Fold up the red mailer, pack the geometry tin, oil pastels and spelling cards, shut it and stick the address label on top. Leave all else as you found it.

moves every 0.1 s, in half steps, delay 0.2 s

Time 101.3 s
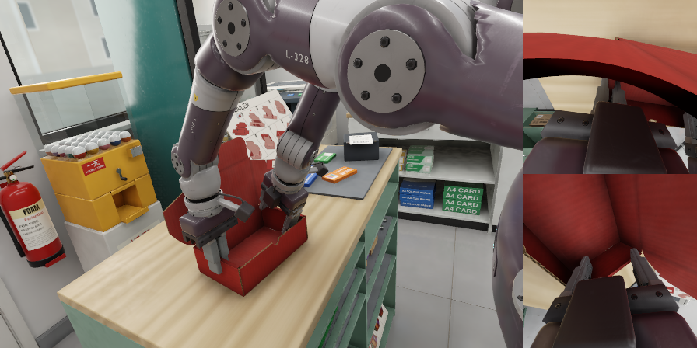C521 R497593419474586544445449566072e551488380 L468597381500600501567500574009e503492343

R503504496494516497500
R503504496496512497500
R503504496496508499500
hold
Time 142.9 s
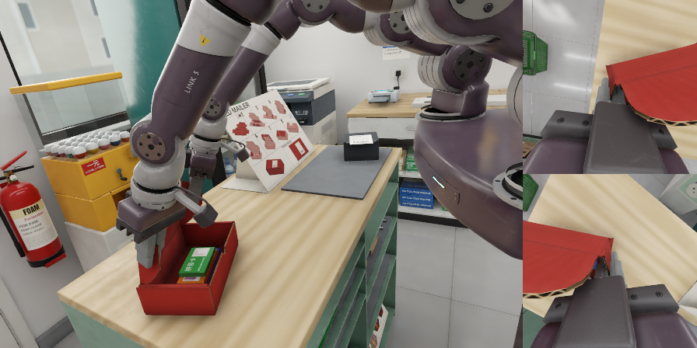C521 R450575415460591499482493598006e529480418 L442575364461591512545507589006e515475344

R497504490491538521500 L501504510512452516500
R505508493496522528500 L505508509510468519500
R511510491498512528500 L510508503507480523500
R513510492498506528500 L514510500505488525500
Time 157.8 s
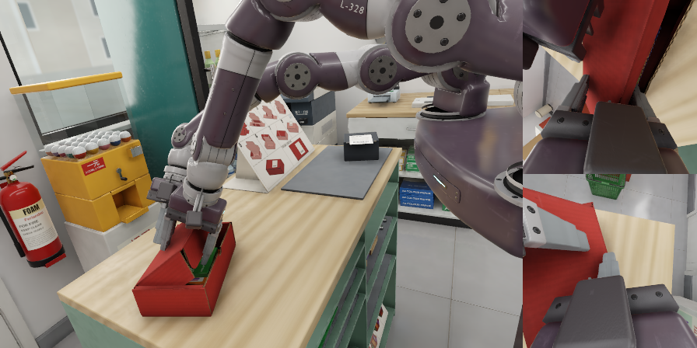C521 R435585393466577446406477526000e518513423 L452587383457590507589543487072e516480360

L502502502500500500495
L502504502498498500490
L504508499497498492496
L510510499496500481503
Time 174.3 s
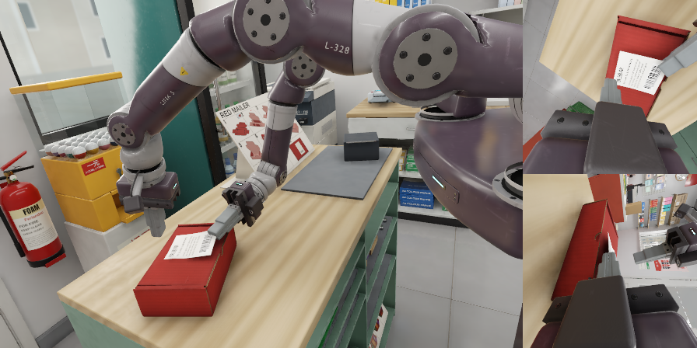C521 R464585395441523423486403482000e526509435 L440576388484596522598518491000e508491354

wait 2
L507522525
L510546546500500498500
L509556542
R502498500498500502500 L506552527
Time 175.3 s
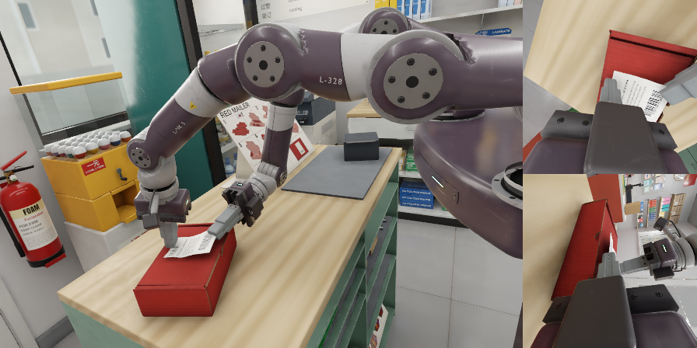C521 R464585395440522423487402482000e526510435 L441589397485596522598517491000e507502359

L502512498500500498500
hold
hold
R504494499500500500512
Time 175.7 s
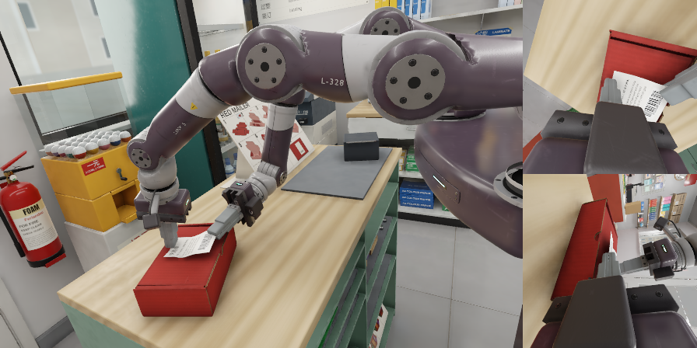C521 R463585395440522423486403482000e525510435 L441589397485596522598517491000e507503359

R506488503 L502510498
R523486525502498498500
R538482547507498493514 L502508498
R535470557516500488500 L502496498
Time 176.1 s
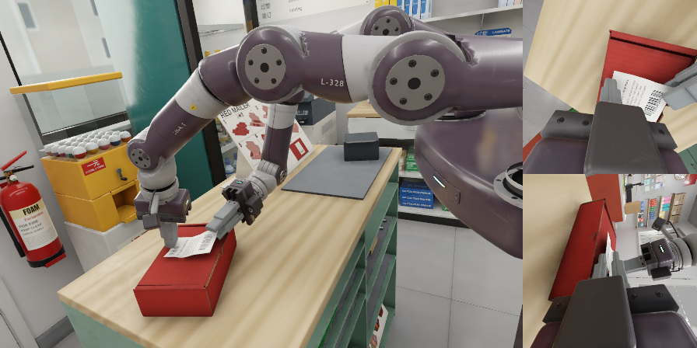C521 R464584395440523423487403482012e526509435 L441589397486596523598517491000e507503359

R521460551522500483514 L506486499
R516454549525498481500 L521484497
R516454547525498481500 L535492493
R510470530516500488500 L529504494
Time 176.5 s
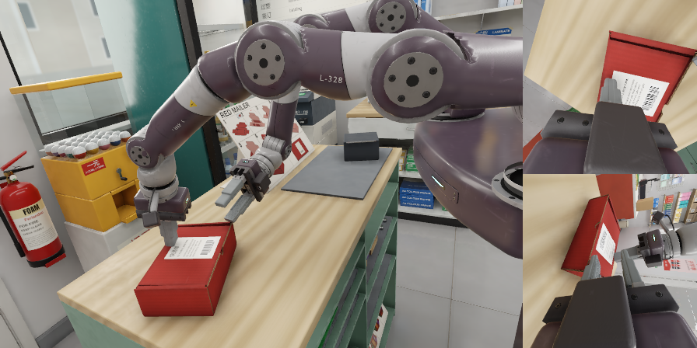C521 R470577407443538427477407470040e530496441 L441588397486596523598517491000e507501359

L512514498
L502518500
L500512498
L502498498
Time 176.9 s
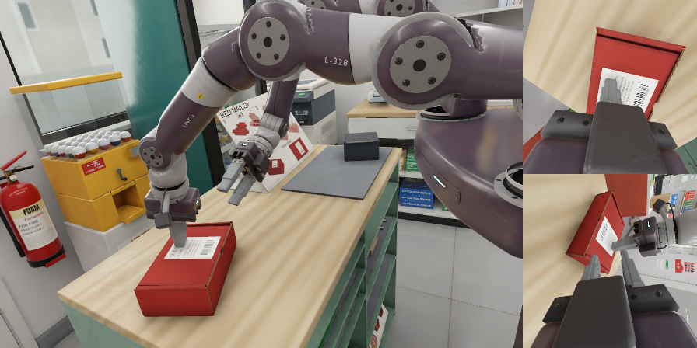C521 R472573412446548431471412462040e535485443 L446589396485596523598517491000e509496359

L504486499
L519486496
R504496499 L533492494
L527504496
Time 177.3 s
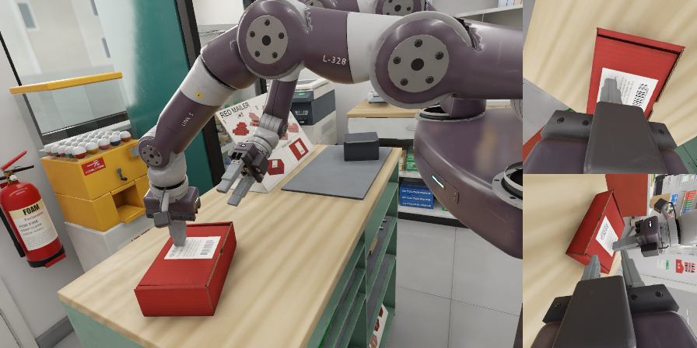C521 R471573412446548431471412462040e535485443 L446588396485596522598517491000e509496359

L510514497500502500500
L502516498
L500510500
L500498500
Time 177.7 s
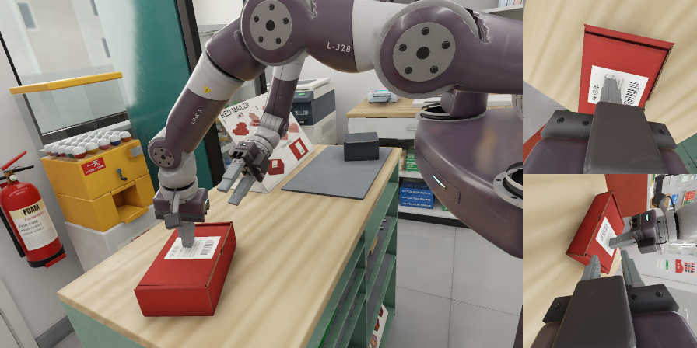C521 R472573412446548431471412462040e535485443 L450589395485596523598517490000e510492359

L504488499
L519486496
L533492494
L527504496
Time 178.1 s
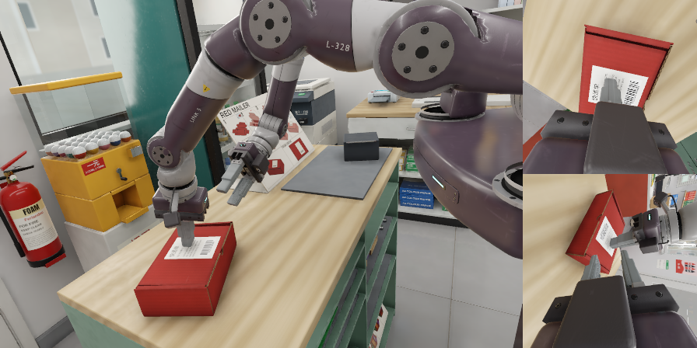C521 R471573412446548431471412462040e535485443 L451588395486596522598517490000e510491359

L510512497
L502516498
L500512500
L500500500
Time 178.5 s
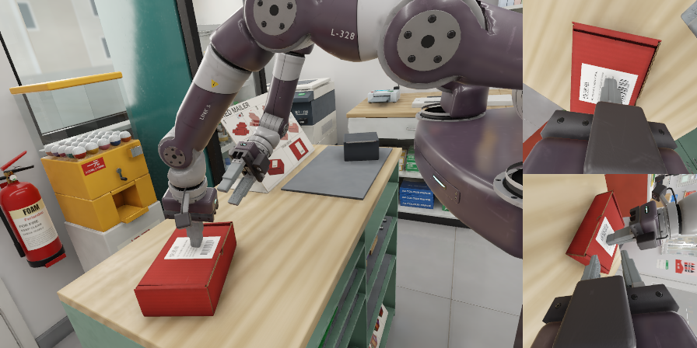C521 R472573412446548431471412462040e535485443 L455590395485596523598517490000e512488359

L504488499
L519486496
L533492494
L527504496
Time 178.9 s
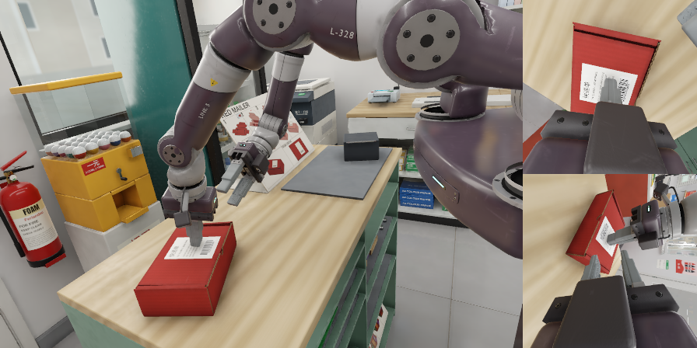C521 R471573412446548431471412462040e535485443 L455589395486596522598517490000e512488359

L510514497
L500516498
L498512500
L500514500
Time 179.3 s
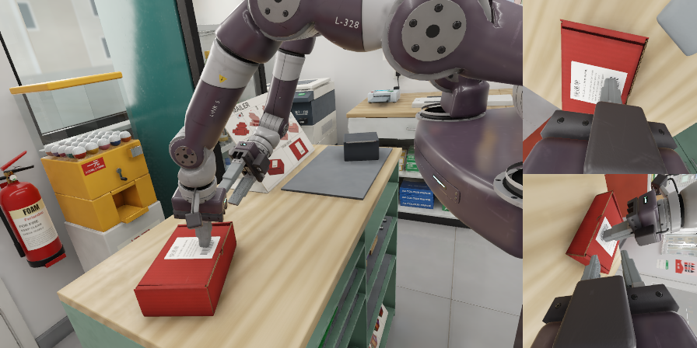C521 R472572412446548431471412462040e535485443 L459590394485596522598517490000e513485359

hold
hold
hold
hold
R498500498
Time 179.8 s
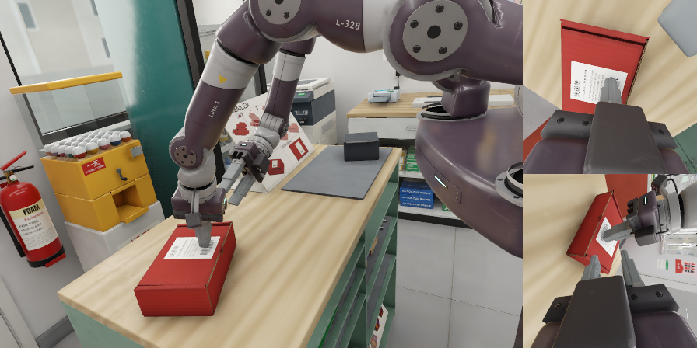C521 R472573412446548431471412462040e534485443 L459590394485596522598517490000e513486360

hold
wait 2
L500498498
L502486498
L508484497
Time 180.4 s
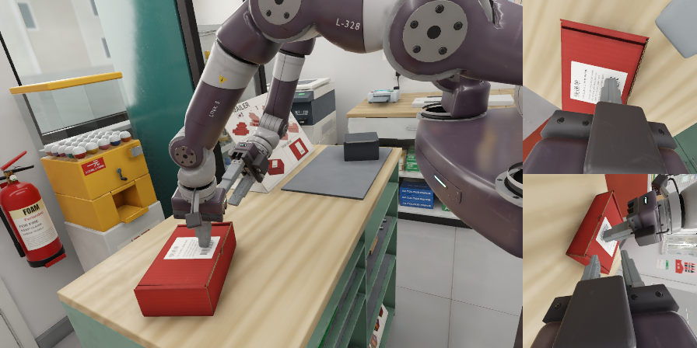C521 R472573412446548431471412462040e534485443 L459590394485596522598517490000e513486360

L517490496
L514504498
L506514501
L500516500
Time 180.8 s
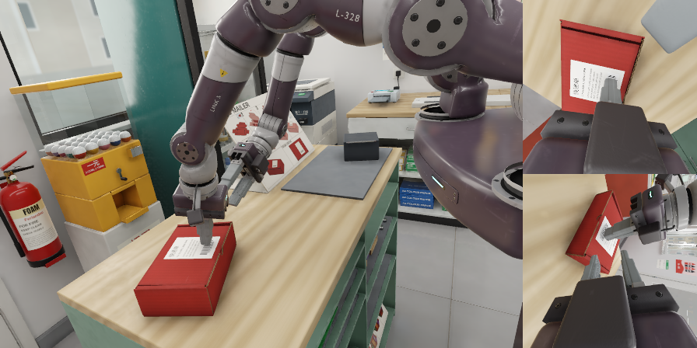C521 R471573412446548431471412462040e535485443 L461588394485596522598517490000e514483359

L500512498
L500512498
hold
hold
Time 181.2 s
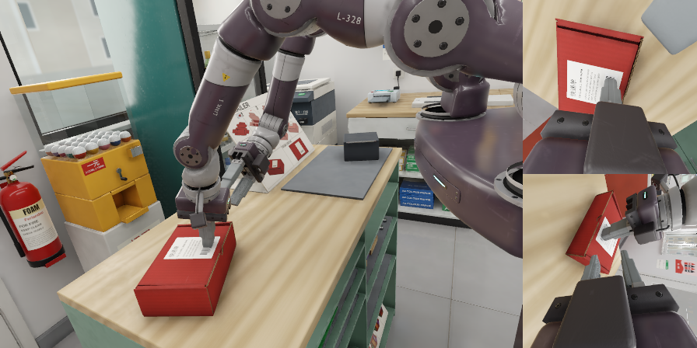C521 R472573412446548431471412462040e534485443 L461590394485596522598517490000e514484360

R511482520500500500515 L502492498
R525464540500500500530 L503470496500500500510
R532456547 L504440488
R533458543 L507422475502500500529
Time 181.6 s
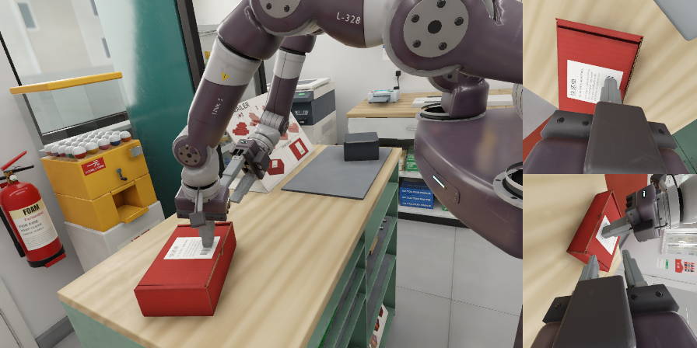C521 R473571415446548431471412462061e535484444 L461589394486596522598517490000e514484360

R523474525 L511428447
R507490505 L514442423500500500531
L514450413
L513456419
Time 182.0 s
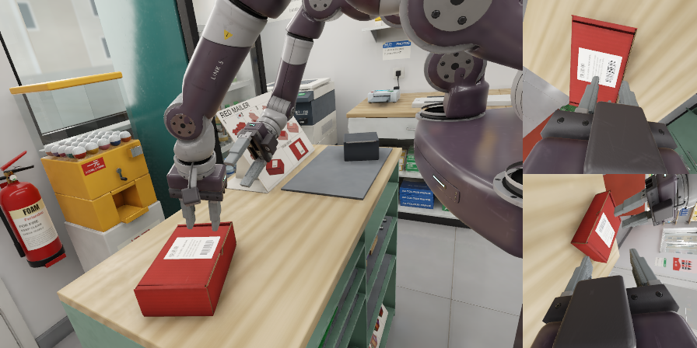C521 R478564423446548431471412462070e541477448 L463574386485596523598518490054e519473354

L509472447
L507486477
hold
hold
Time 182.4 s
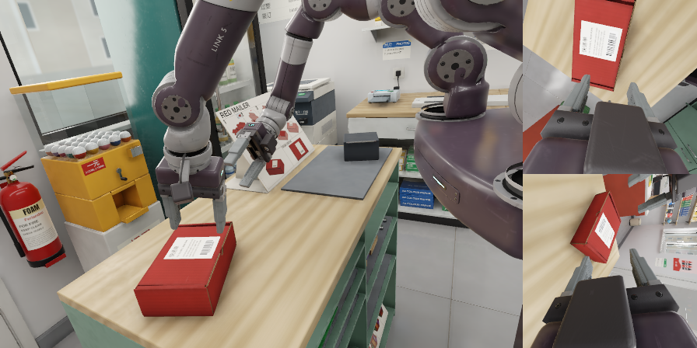C521 R478564422446548431471412462070e541477448 L464567372485596523598518490070e523464345

hold
hold
hold
hold
R504498501
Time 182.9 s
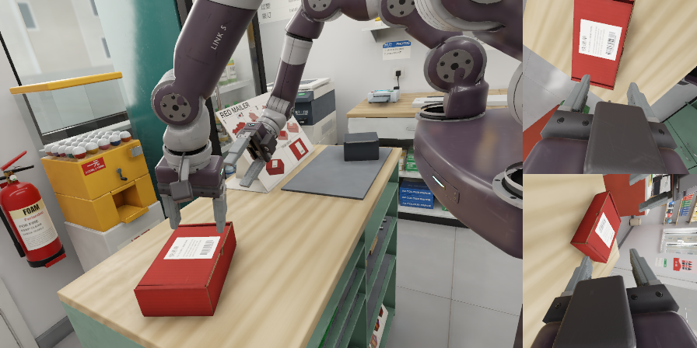C521 R478564423446548431471412462070e541477448 L464567372485596523598517490070e523464344

hold
hold
hold
hold
hold
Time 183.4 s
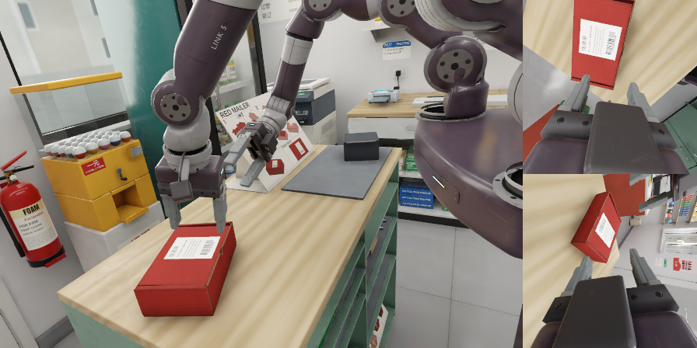C521 R478564423446548431471412462070e541477449 L464567372485596523598517490070e523464344

hold
hold
hold
hold
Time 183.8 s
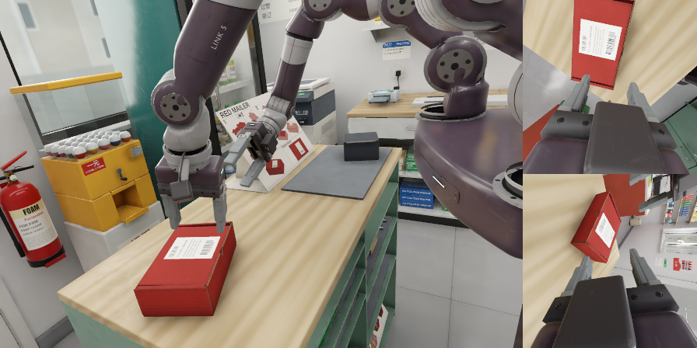C521 R478564423446548431471412462070e541477449 L464567372485596523598517490070e523464344

hold
hold
hold
hold
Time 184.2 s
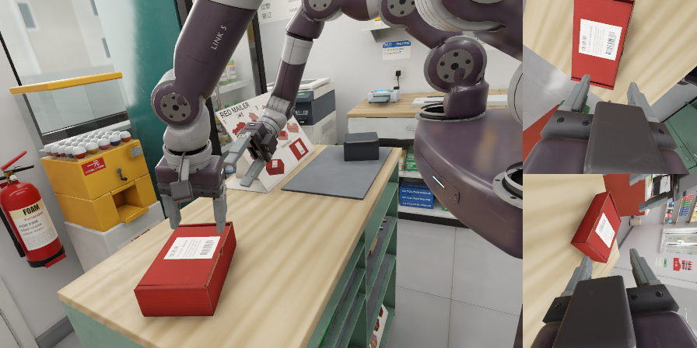C521 R478564423446548431471412462070e541477449 L464567372485596523598517490070e523464344

done
